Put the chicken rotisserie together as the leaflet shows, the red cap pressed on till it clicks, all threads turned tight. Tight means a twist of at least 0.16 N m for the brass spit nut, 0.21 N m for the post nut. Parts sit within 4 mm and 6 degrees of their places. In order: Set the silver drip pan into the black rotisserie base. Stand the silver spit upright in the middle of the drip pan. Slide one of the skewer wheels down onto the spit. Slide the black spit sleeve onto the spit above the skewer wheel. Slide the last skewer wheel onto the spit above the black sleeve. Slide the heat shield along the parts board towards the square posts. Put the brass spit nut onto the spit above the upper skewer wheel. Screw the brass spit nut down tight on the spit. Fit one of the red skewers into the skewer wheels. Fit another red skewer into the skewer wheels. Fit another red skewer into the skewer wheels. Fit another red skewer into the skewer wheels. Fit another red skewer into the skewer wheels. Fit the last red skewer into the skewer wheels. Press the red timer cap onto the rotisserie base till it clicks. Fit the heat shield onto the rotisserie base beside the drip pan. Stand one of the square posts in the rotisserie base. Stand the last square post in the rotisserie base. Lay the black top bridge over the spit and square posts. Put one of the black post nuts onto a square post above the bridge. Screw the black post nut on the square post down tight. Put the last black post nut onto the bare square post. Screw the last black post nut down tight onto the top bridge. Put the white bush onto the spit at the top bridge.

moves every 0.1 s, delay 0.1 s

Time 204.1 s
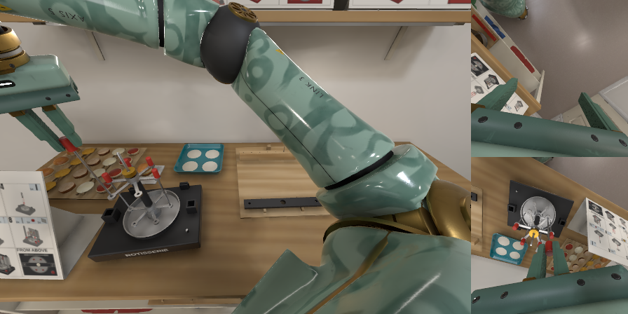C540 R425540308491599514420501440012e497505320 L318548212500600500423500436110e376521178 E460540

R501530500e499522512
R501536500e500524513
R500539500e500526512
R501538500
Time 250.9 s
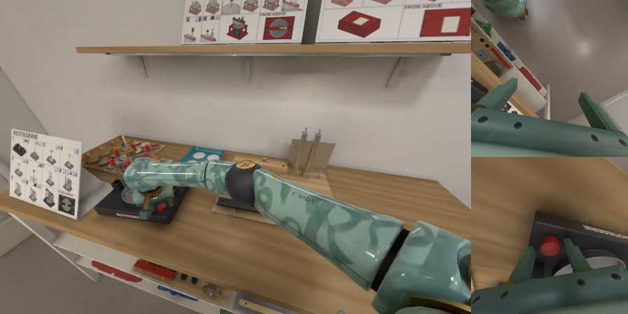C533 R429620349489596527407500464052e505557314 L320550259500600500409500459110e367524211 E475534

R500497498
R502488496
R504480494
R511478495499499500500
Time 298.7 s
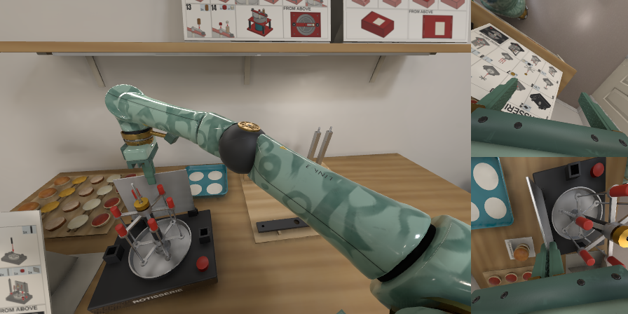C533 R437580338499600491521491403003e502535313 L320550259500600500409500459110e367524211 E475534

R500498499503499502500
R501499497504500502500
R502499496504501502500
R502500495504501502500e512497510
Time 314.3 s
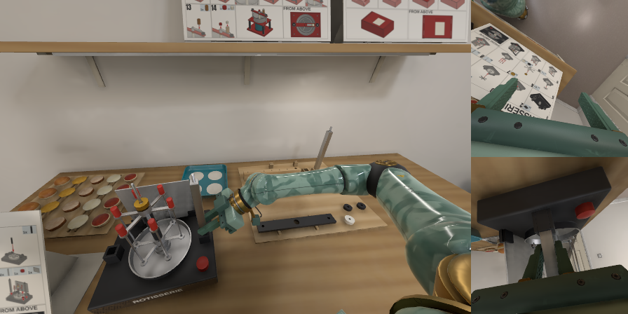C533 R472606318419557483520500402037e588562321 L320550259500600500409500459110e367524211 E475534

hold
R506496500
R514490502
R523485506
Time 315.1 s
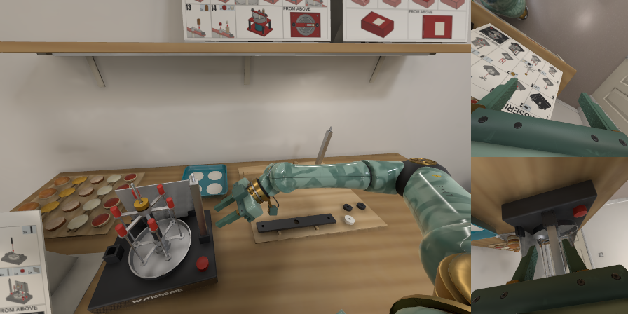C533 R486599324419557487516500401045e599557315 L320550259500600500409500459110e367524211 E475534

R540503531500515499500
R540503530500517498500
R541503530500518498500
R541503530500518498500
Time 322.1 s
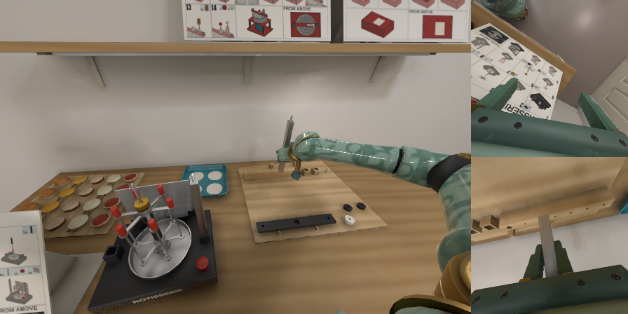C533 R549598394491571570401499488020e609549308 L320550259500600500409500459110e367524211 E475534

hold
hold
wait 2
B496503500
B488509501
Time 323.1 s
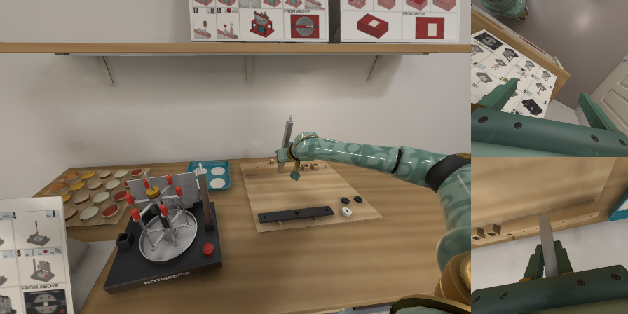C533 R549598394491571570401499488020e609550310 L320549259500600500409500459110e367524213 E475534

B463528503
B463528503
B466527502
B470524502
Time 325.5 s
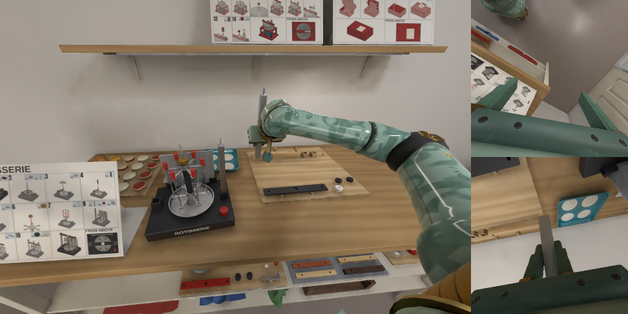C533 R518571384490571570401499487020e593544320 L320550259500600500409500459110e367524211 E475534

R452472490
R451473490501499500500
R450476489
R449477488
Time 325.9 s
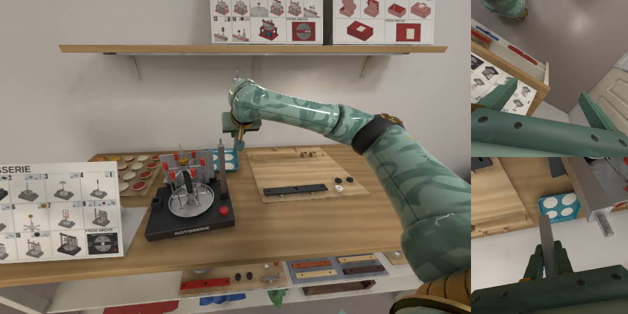C533 R497559380490571570401500486020e575537328 L320550259500600500409500459110e367524211 E475534

R449479488500499500500
R448481488
R447485487
R447489487501499501500
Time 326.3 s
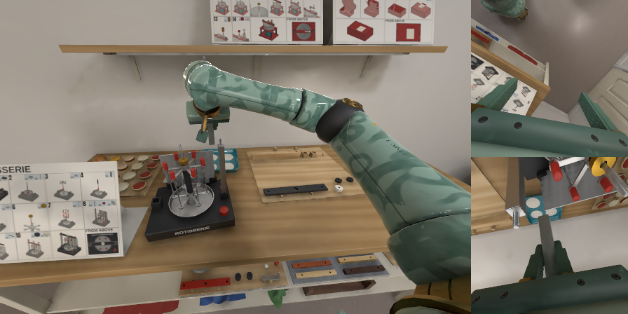C533 R474551375489571569401500485020e553530331 L320550259500600500409500459110e367524211 E475534

R447493486501498501500
R446498485
R447505484
R449513483501499500500
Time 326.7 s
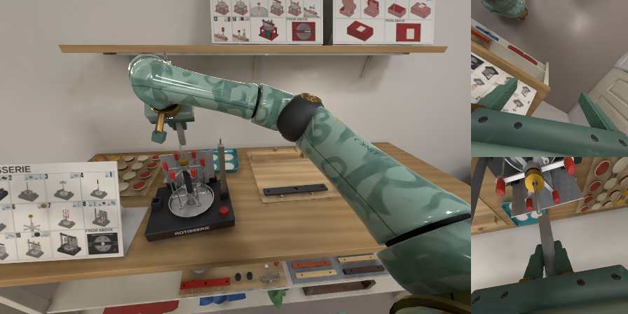C533 R451550369488571569401500484020e531527327 L320550259500600500409500459110e367524211 E475534

R454523481
R460531481501498501500
R469540482
R476546482e481521490
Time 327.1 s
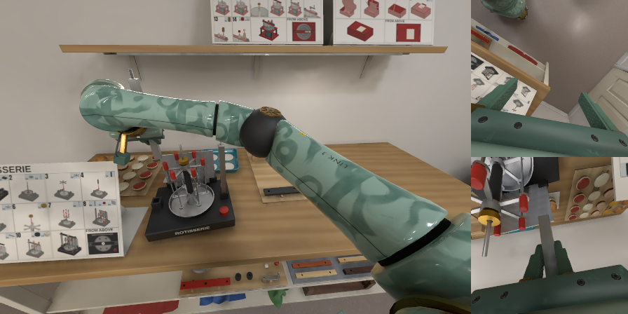C533 R432560362487571570402500482020e512531319 L320550259500600500409500459110e367524211 E475534

R484551483500499500500e487523493
R490551483e493525496
R496549485e497525498
R499543488500499500500
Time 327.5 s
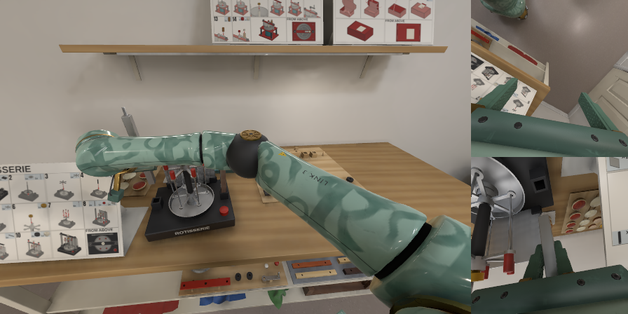C533 R425582354487571570402500482020e505541316 L320550259500600500409500459110e367523211 E475534

R501533491
R502522493
R502510496
hold
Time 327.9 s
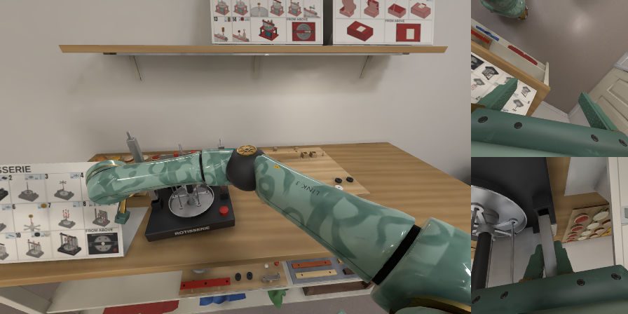C533 R425595351486571569402500481020e505549315 L320550259500600500409500459110e367524211 E475534

R501499500
hold
R500499500499500500500
R499502501498500497500
R498505502496501494500
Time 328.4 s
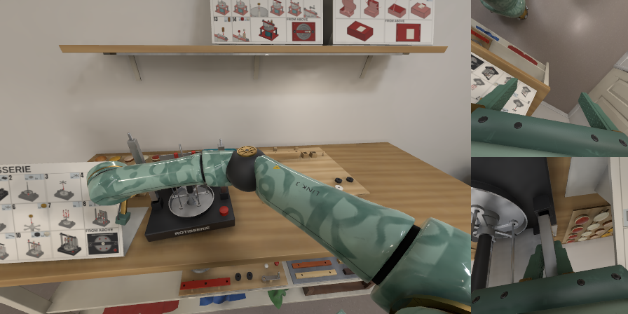C533 R425596351486571569402500481020e505549315 L320550259500600500409500459110e367524211 E475534

R499506501
R500505500
R500502500
R499501501
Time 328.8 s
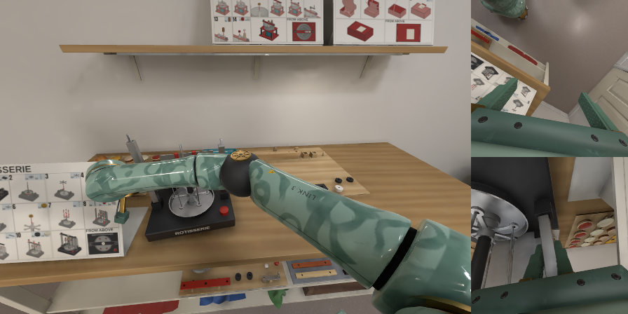C533 R425598352491574566402504482020e502550313 L320550259500600500409500459110e367524211 E475534

R498500501
R498500501
R499500501501500501500
R500500500502500503500
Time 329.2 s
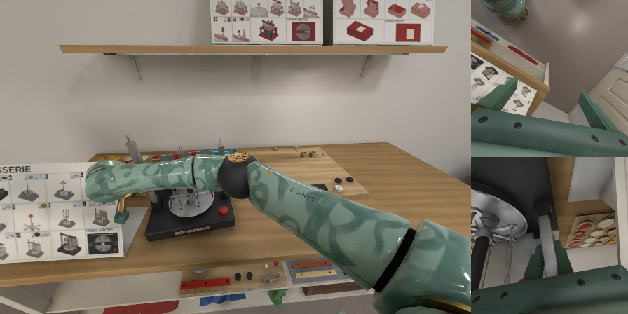C533 R424599352491575566402505481020e501551312 L320550259500600500409500459110e367524211 E475534

R502501499502500504500
R502502499502500503500
hold
R501499499501500501500
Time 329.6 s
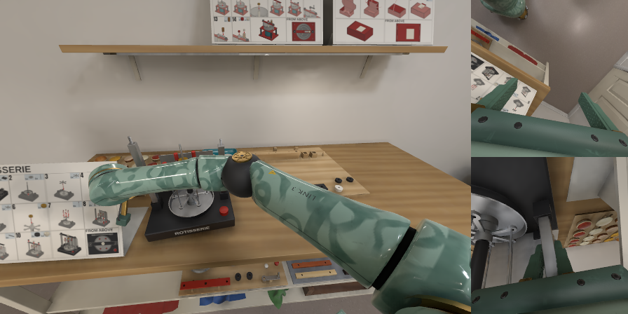C533 R424600352488573568402502481020e503551313 L320550259500600500409500459110e367524211 E475534

hold
hold
R501508499501500501500
R502516499501500502500
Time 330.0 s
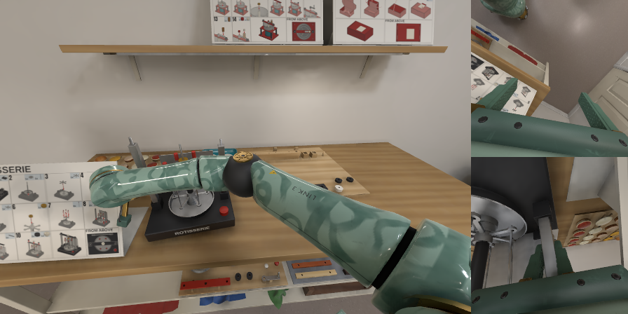C533 R424600352488572568402501481020e503552314 L320550259500600500409500459110e367524211 E475534

R502517499501500502500
R501511499
R500505499
hold
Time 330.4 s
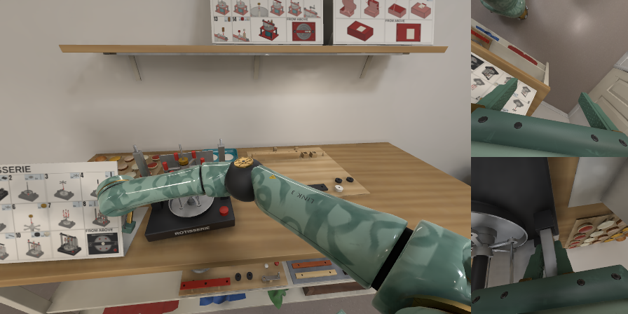C533 R425606352486571569402499481020e504555314 L320550259500600500409500459110e367524211 E475534

hold
hold
R501499500500500500525
hold
hold
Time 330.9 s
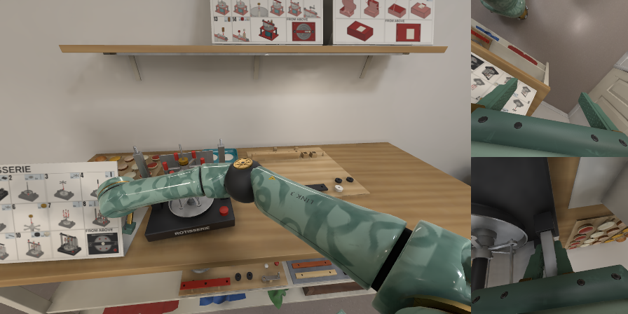C533 R425607352486571569402499481031e504556314 L320550259500600500409500459110e367524211 E475534

hold
R501495495
R503487487e502490504
R506481479
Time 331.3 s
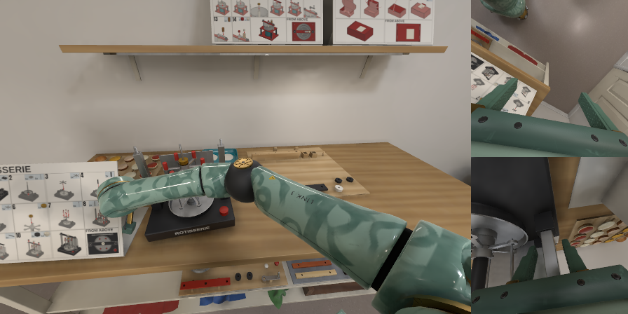C533 R425606351486571569402499481045e504555314 L320550259500600500409500459110e367524211 E475534

R509480474
R516486471
R527493469
R538499472499498499500
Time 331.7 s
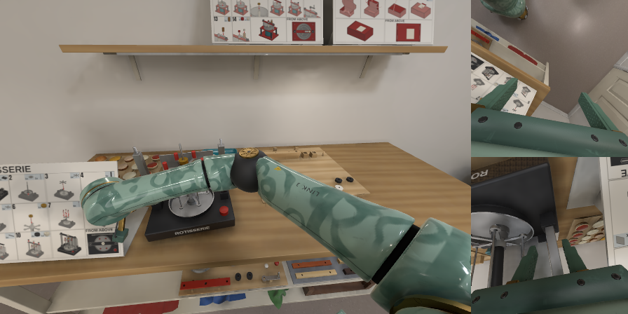C533 R429599340486571569402499481045e507551317 L320550259500600500409500459110e367524211 E475534

R547501478498493499500e537493522
R552502485497489499500
R554502491496486498500
R554503496495484497500
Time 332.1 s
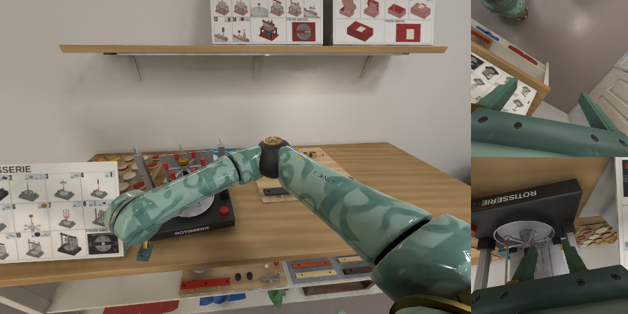C533 R447599331479572566404499471045e523549326 L320550259500600500409500459110e367524211 E475534

R553503500495483497500
R554503503495483497513
R554503505495483497500
R554503507495483497500
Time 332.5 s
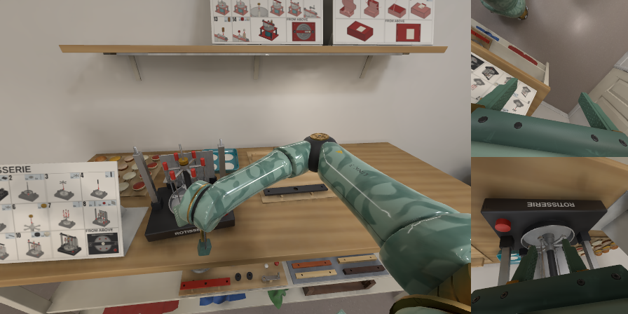C533 R470600330467577554414499449049e553550331 L320550259500600500409500459110e367524211 E475534

R553503509496483496500
R553503511497483496500
R552504512497483496500
R552504513497483496500
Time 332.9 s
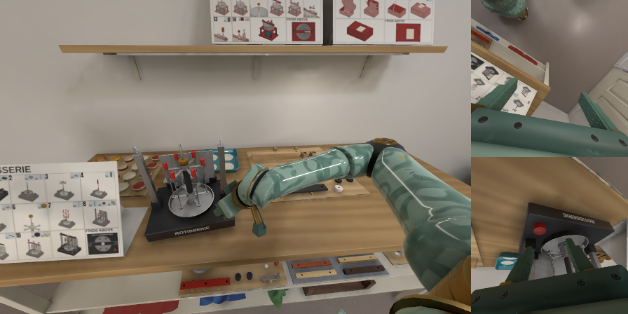C533 R492601334459582540430500429058e586550324 L320550259500600500409500459110e367524211 E475534

R552503515497482496500
R552504516497482495500
R551504518498483495500
R550505519498483495500
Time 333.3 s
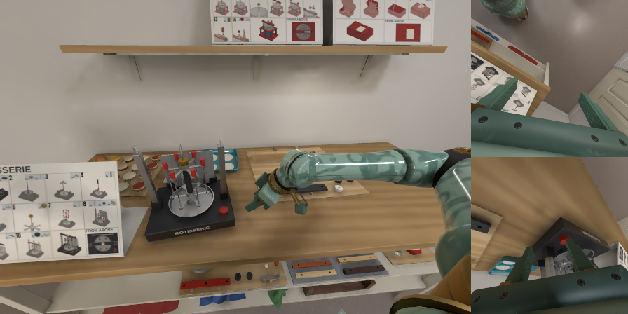C533 R514603340455586525450499413058e609547308 L320550259500600500409500459110e366524211 E475534

R550505520498482495500
R549506522499482495500
R548507523499482495500
R547507525499482494500
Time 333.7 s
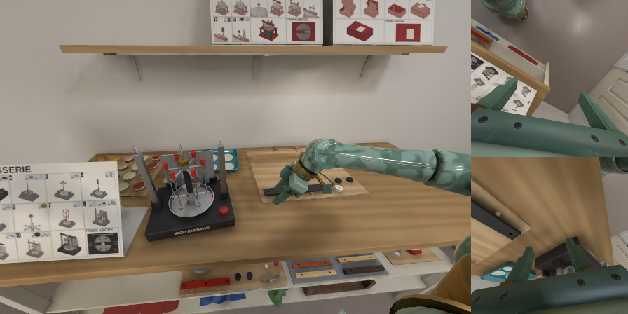C533 R536605349457589511474499404058e617545298 L320550259500600500409500459110e367524211 E475534

R547508527500482494500
R544510530501483495500
R541512533501484495500
R535513535501488496500e483504521
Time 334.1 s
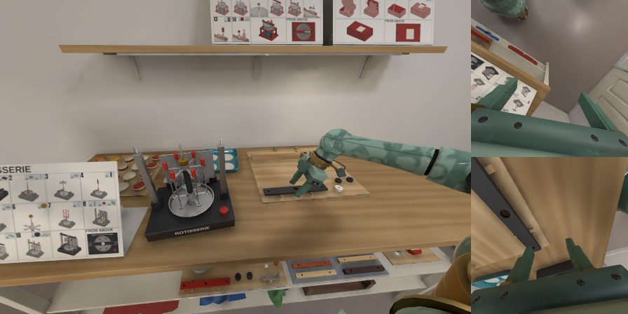C533 R556609360461592500499500400058e616546300 L320550259500600500409500459110e367524211 E475534

R526514535500494497500e480503522
R517513531
R508511524
R502507514
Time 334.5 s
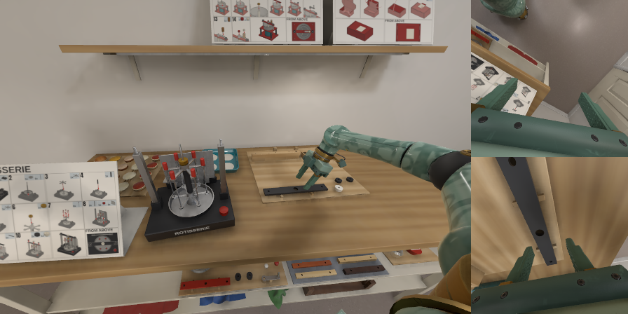C533 R568614375465593496510499401058e608548309 L320550259500600500409500459110e367524211 E475534

R499504506
R499501501
hold
hold
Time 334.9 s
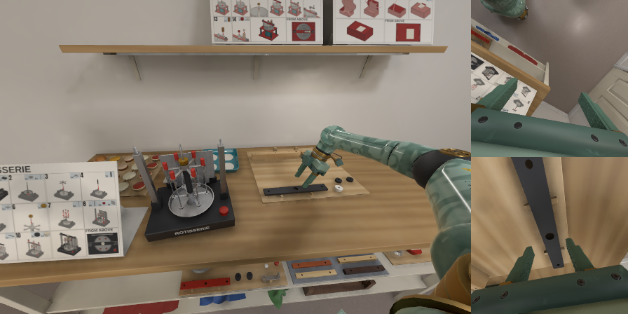C533 R569616378465594496510499401058e605549312 L320550259500600500409500459110e367524211 E475534

R498508499
R495516498
R493520498
R493520499
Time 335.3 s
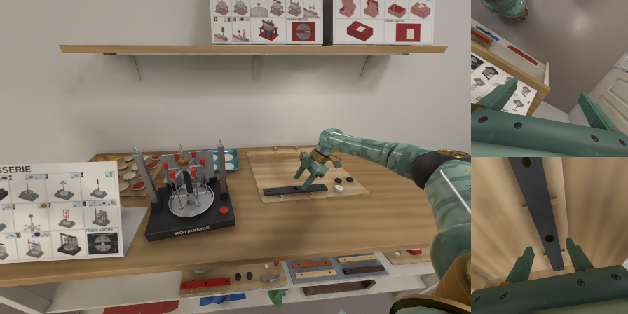C533 R568620378465594496510500401058e604550312 L320550259500600500409500459110e367524211 E475534

R494517499501500500500
R496513499
R498507499
hold
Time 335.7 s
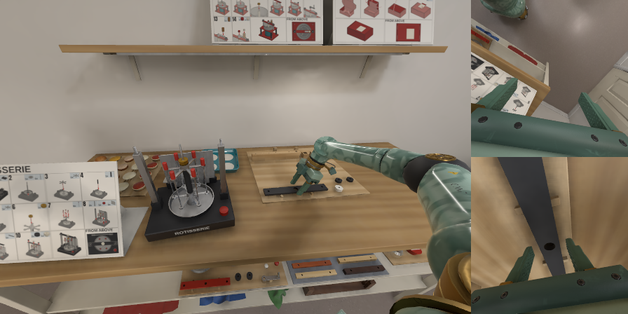C533 R565627378466594497510500401058e603553313 L320550259500600500409500459110e367524211 E475534

hold
R500499500500500500460
R500499500500500500460
R500499499500500500460
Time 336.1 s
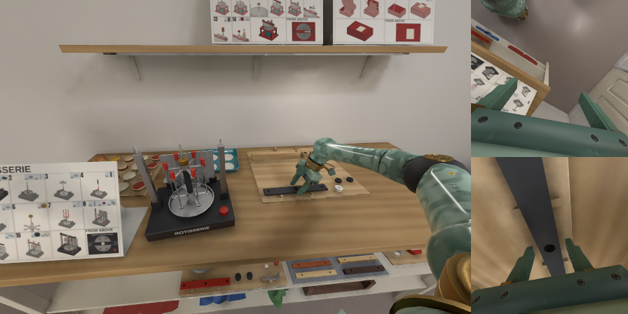C533 R565628378466594497510500401040e603553313 L320550259500600500409500459110e367524211 E475534

R500499499500500500490
R500499500500500500490
R500499500500500500490
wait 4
R499489499
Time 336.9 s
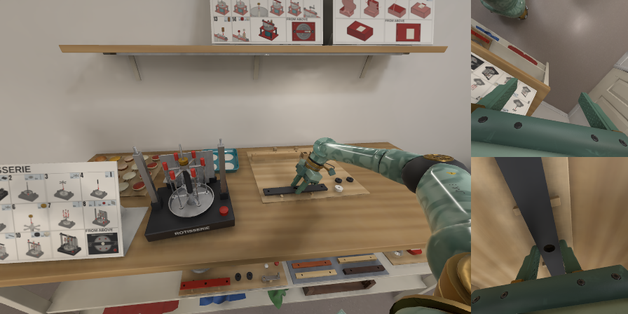C533 R565628378466594497510500401035e602553313 L320550259500600500409500459110e367524211 E475534

R497477496
R490468488
R482462480
R476459476
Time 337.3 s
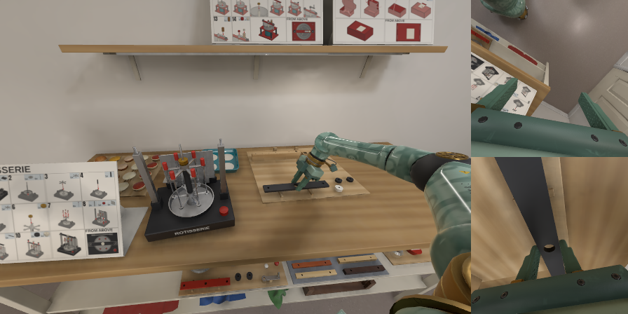C533 R563620375466594497510501401035e605550311 L320550259500600500409500459110e367524211 E475534

R471458476499499500500
R467459478
R465460479499498501500e499486502
R464461480e496487504
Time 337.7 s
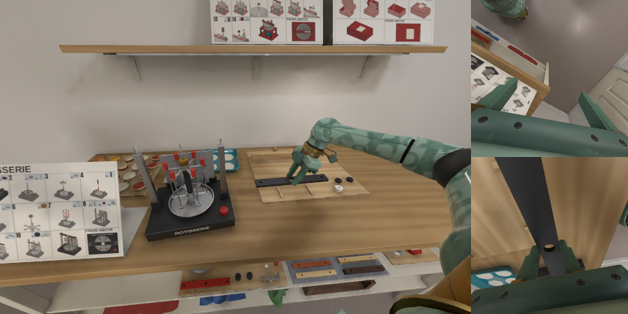C533 R551602366466594497511500401035e609545307 L320550259500600500409500459110e367524211 E475534

R463460481
R461461482500498500500
R460462483
R459464484
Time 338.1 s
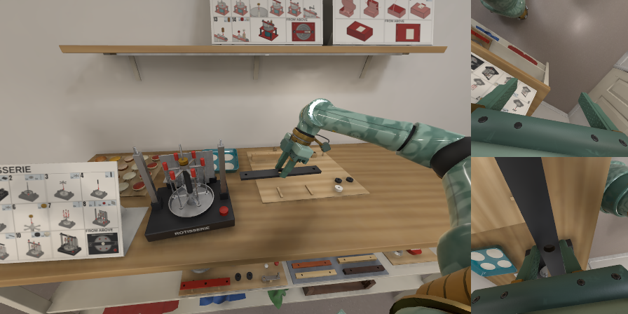C533 R535586358466594496513501401035e606540310 L320550259500600500409500459110e366524211 E475534

R459464485499499501500
R458465486
R456466487500498500500e470478516
R455468489
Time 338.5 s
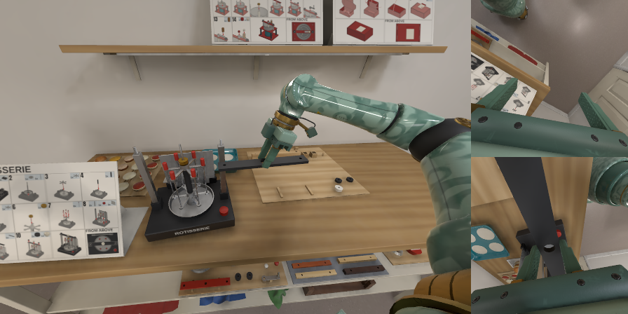C533 R517571352466594495514500401035e597534317 L320550259500600500409500459110e367524211 E475534

R454469490
R453471492500499501500
R451473494
R449476497500499501500
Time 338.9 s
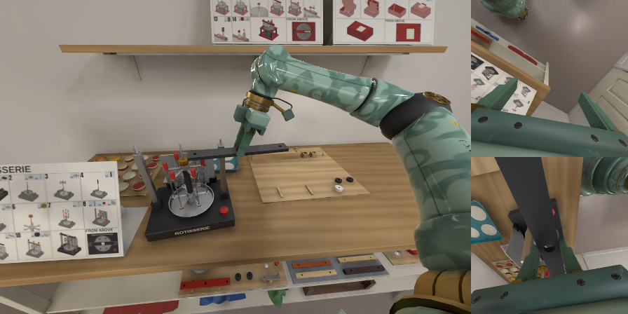C533 R498557348467594495516500401035e581524324 L320550259500600500409500459110e367524211 E475534

R448480500
R447486504501499501500
R447492508501498501500
R452499513
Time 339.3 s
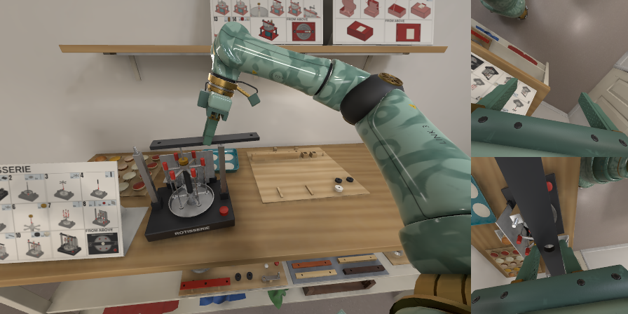C533 R475549348467594494517500402035e559518327 L320550259500600500409500459110e367524211 E475534

R459506516
R471508515
R482507511
R492505506
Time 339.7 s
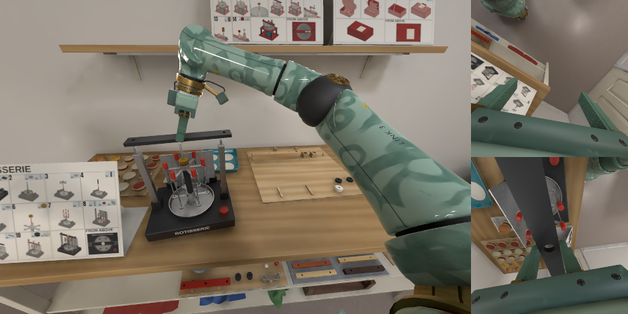C533 R457550354467594493519500402035e539519326 L320550259500600500409500459110e367524211 E475534

hold
hold
hold
R501499500
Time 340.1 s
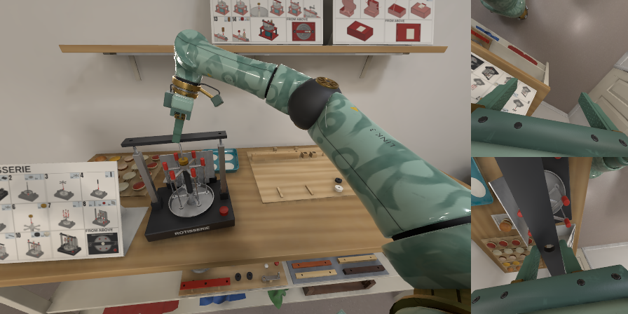C533 R455552355466594494519500402035e536520326 L320550259500600500409500459110e367524211 E475534

R501500500
R502502500
R502506500
R501508500
R501508500
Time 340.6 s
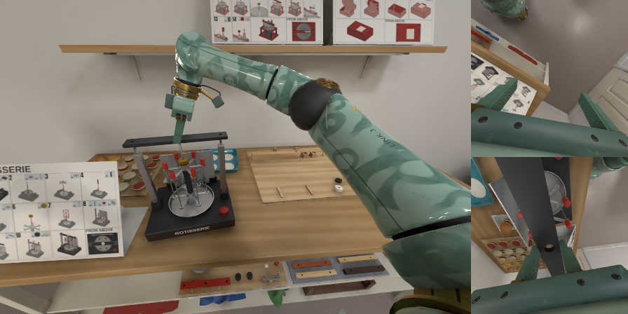C533 R455553355466594494519500402035e536521327 L320550259500600500409500459110e367524211 E475534

R501505499
hold
hold
hold
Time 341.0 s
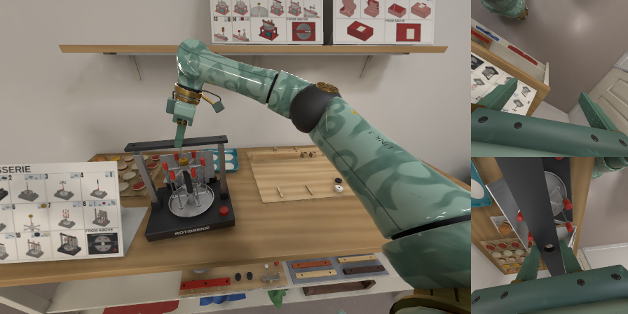C533 R455556355466594494519500402035e537522327 L320550259500600500409500459110e367524211 E475534

R500503500
R501507500500500499500e501501500
R501509500e501500500
R501507499
R501504499
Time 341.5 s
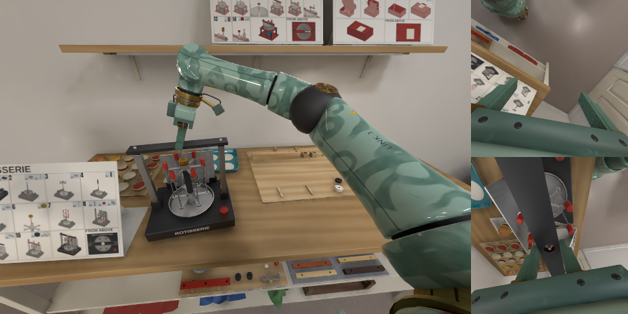C533 R455559355467594494519500402035e537522327 L320550259500600500409500459110e367524211 E475534

hold
hold
hold
R500499500500500500522
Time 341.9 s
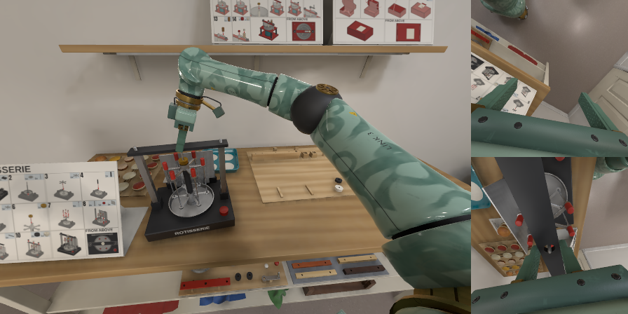C533 R455560355467594494519500402035e538523328 L320550259500600500409500459110e367524211 E475534

hold
R500500499
hold
R503494500
R506483501
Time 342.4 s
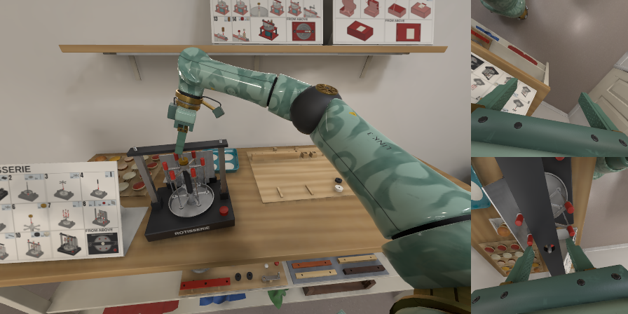C533 R455560355466594494519500402057e538523328 L320550259500600500409500459110e367524211 E475534

R512477499
R519478495
R530484490
R541490485
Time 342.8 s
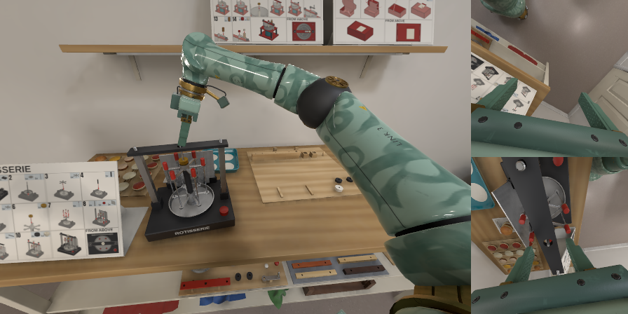C533 R460552355467594494519500402057e542519327 L320550259500600500409500459110e367524211 E475534

R549496482
R552502481
R552506481
R552508481
